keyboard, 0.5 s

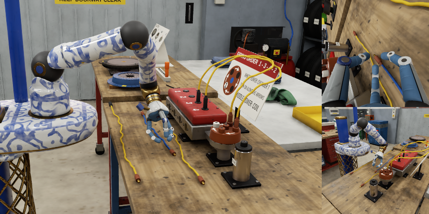R 26 554 1320, 27 64 -72, -22 77 60, 30, tips 0 -23 147, 20 12 147, -20 12 146. Base. Camera 1437, 1 31 95, 100 -2 0

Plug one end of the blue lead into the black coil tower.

> d27 f32 s10 e1 x1
